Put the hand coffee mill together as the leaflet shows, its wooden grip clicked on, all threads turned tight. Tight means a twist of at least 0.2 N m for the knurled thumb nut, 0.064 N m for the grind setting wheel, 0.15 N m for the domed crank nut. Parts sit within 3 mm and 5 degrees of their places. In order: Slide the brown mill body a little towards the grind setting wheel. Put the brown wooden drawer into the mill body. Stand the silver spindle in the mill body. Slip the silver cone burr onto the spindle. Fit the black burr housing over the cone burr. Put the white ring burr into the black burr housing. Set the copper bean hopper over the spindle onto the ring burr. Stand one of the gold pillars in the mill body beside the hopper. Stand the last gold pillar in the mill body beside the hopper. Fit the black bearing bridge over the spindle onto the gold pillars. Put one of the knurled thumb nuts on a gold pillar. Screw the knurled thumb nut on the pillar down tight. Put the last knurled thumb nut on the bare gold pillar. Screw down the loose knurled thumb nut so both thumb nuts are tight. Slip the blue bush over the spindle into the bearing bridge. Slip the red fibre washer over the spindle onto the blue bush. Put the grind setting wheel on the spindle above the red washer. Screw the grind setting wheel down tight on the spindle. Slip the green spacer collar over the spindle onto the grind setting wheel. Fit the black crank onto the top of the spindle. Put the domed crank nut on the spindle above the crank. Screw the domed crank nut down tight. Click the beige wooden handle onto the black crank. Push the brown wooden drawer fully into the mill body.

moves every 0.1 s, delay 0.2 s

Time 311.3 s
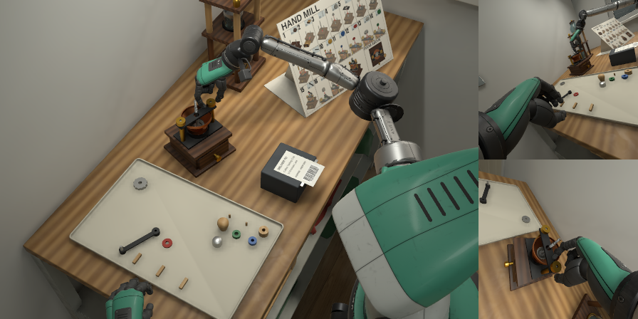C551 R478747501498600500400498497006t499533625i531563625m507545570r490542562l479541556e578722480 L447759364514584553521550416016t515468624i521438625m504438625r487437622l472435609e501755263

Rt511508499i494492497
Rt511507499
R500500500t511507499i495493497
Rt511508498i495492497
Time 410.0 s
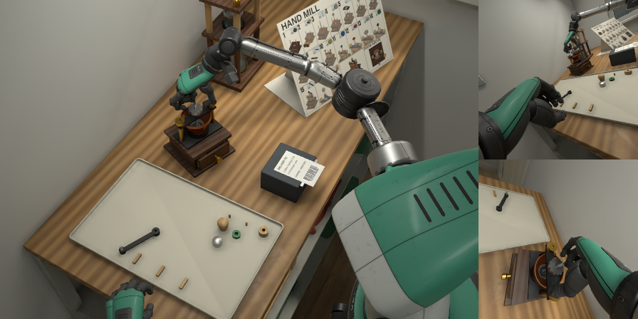C551 R467746493499600501411500454027t516518606i516576607m506543574r490540566l479539559e563718476 L447759364514584553521550416016t515468624i521438625m504438625r487437622l472435609e501755263

R501499498500479500500t501504500i501495500
R501500499500492500500t501504500
Rt501504500i501495500
Ri500495500
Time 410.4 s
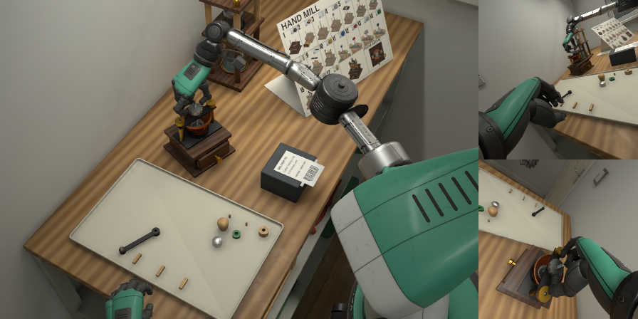C551 R467746493499600501426499433021t517521606i517571607m506543574r490540566l479539559e552716471 L447759364514584553521550416016t515468624i521438625m504438625r487437622l472435609e501755263

Ri500495500
Rt499496500i500498500
Rt500502499i500498499m500500499r500500499
Rt500506499i501496498m500500497r500500497l500500498
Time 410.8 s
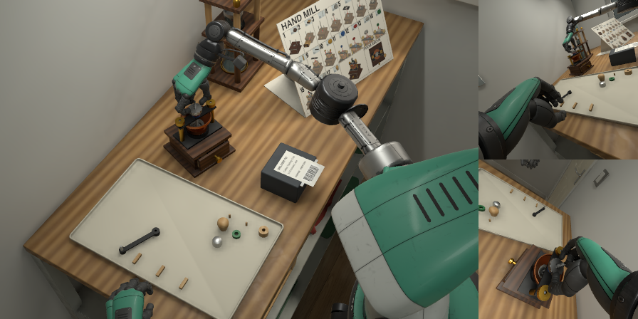C551 R467746493499600501426500433019t517521606i517567608m506543574r490540566l479539559e552716471 L447759364514584553521550416016t515468624i521438625m504438625r487437622l472435609e501755263

Rt501510498i501493497m500500497l501500497
R500500500500502500500t500508498m500500497r500500497
R500502501500514500500i502491496m500500497r500500497l501501498
R500503501500528500500m500500497l500500498
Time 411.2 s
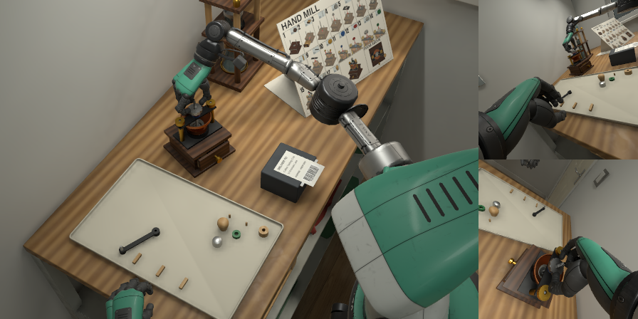C551 R467746493499600501425500433018t517523607i517568608m506543571r490540563l479539557e552716471 L447759364514584553521550416016t515468624i521438625m504438625r487437622l472435609e501755263

R500503502500541500500m500500497r500500497l500500498
R500502502500550501500i501491497m500500497l500500498e541500514 Le500501500
R501502501500554501500m500500497r500500497l500501498
R501502500500555501500
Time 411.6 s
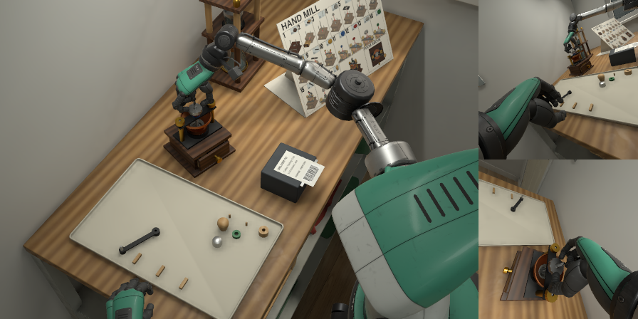C551 R467746493500600501401500489018t517523607i517568608m506543567r491540560l479540554e567717477 L447759364514584553521550416016t515468624i521438625m504438625r487437622l472435609e501755263

R500502500500556501500m500500497r499501498l500501498
R500502500500558501500e493489496
R500501500500558501500
R500501500500558501500m500501499r500501499l500501499
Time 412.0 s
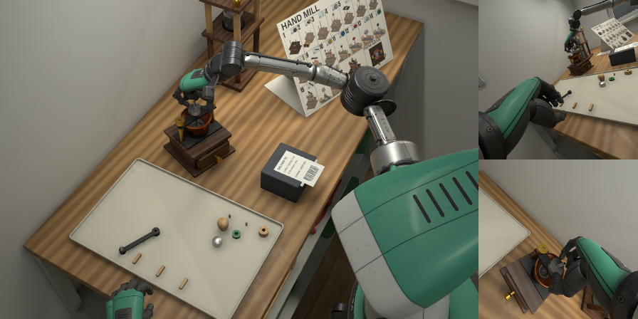C551 R467747493501600500416500554018t516523607i517568608m506543564r490541557l479541552e571715478 L447759364514584553521550416016t515468624i521438625m504438625r487437622l472435609e501755263

R500501499501559500500
R500502499501559500500e453485477
R499502499500558500500m500501500r500501499
R499502499500557500500
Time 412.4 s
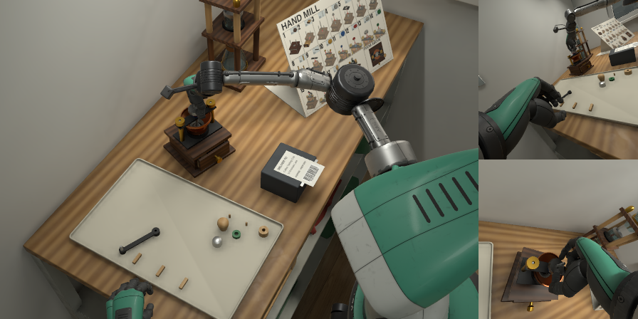C551 R468747493500600500482500598018t516523607i517568608m506544563r490542557l478542551e557710472 L447759364514584553521550416016t515468624i521438625m504438625r487437622l472435609e501756263

R500502498500551499500
R500502498500542499500t501507497i501492497
R500502498500526500500t501503499i501497499
R500502499500511500500t500499500i500501500
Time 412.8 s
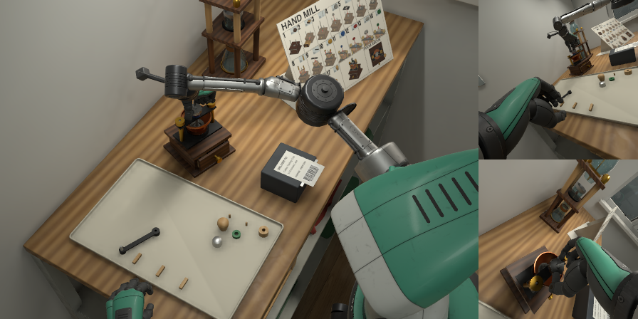C551 R468746493501600500550500586019t516523607i517568608m506545563r490542556l478542551e538709459 L447759364514584553521550416016t515468624i521438625m504438625r487437622l472435609e500756263

hold
Rt499497500i499502500
Rt499497500i499503500
Rt499495500i499505500r500500501
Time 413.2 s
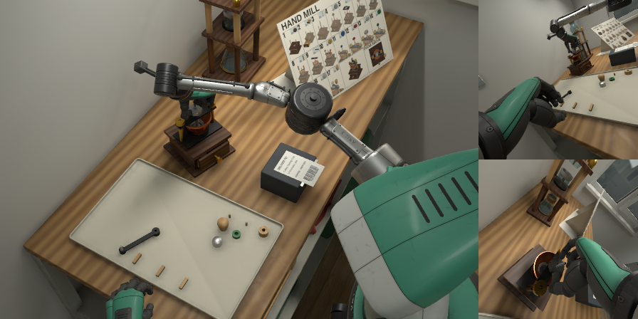C551 R468747492501600500558500581021t516521607i517570608m506545563r490542556l478542551e535710457 L447759364514584553521550416016t515468624i521438625m504438625r487437622l472435609e501756263

Rt500497500i499506500m500499505r500499502l500500503
Ri500504500m500498507r500498506l501498505
Rt501500500i500501500m500498508r500499504l501497504
R500499500500499500500m500500506l501498504
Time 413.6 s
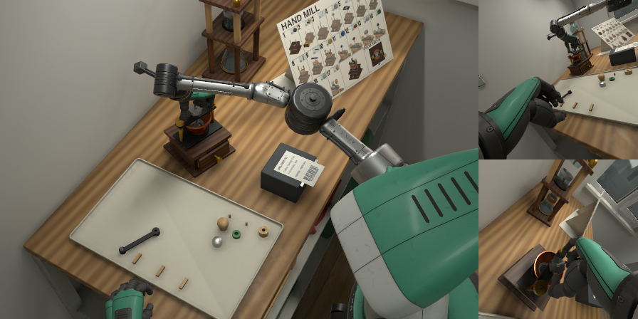C551 R468747492501600500558500581027t515518607i516576608m506543568r490541560l479541555e535710457 L447759364514584553521550416016t515468624i521438625m504438625r487437622l472435609e501756263

R500498500500489500500m500501504r500500502l500500503
R500497501500476500500e523493519 Le500500501
R501497502500461500500r500500502l500500502
R501498502500450500500m500500501r500500502
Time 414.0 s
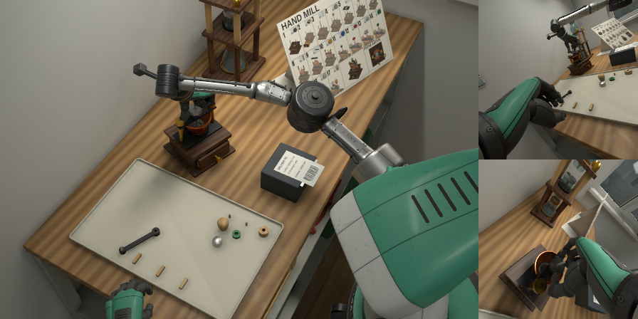C551 R467747492501600500545500589027t516518607i516576608m506544573r490541562l479540558e540709461 L447759364514584553521550416016t515468624i521438625m504438625r487437622l472435609e501756263

R500499502500444500500r500500502
R499499501500443500500r500500502e549506526
R499499501500443500500
R500499500500443500500
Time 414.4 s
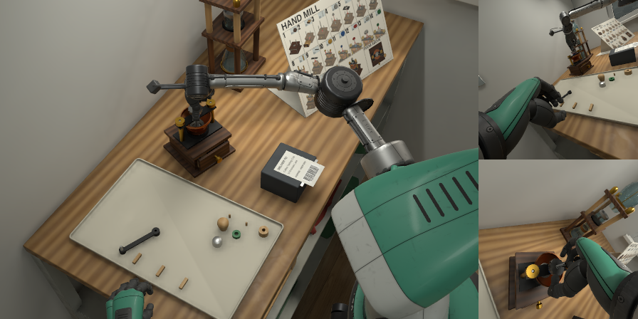C551 R467746493501600500472500596027t516518607i516576608m506544574r490541565l479539559e558710473 L447759364514584553521550416016t515468624i521438625m504438625r487437622l472435609e501756263

R500500501500443500500
R500500501500443500500
R499500501500443500500
R499500501500444500500e497505501
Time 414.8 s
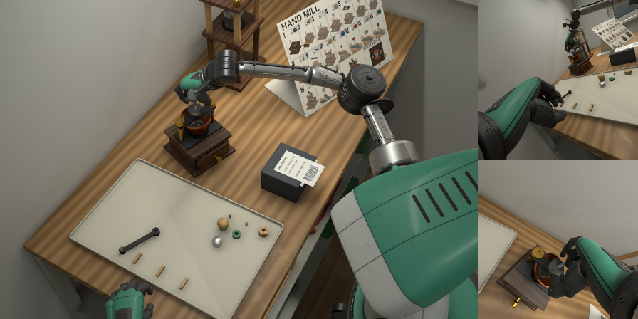C551 R467746493501600502407500536027t516518607i516576608m506544574r490541565l479539559e571716478 L447759364514584553521550416016t515468624i521438625m504438625r487437622l472435609e501756263

R499501500499444500500
R499500499499444500500
R499501499499449500500
R499500498499458500500
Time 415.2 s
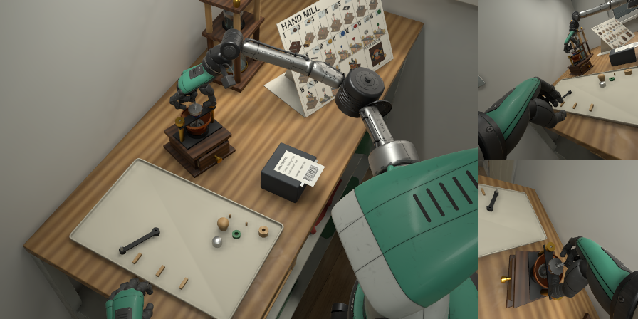C551 R467746493500600501405501469027t516518607i516576608m506544574r490541565l479539559e565717476 L447759364514584553521550416016t515468624i521438625m504438625r487437622l472435609e501755263

R499500498500473500500
R500500499500488500500
R501500500500497500500
hold
